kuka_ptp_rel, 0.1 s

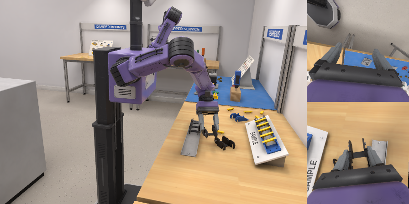R joints 118 22 50 113 50 113 119, 455 -203 105, 18 -63 -75, -96 -28 0, 55. L joints 154 6 -102 110 53 -85 -88, 78 613 305, 0 0 -100, 0 100 0, 94. Torso joints 740. Base. Camera 425 -1237 537, -21 93 -30, 97 22 2

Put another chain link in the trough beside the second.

R: PTP_REL {A1 -1.95, A2 -3.09, A3 1.86, A4 -2.10, A5 1.62, A6 2.44, A7 2.86}
R: GRIP(44.9)
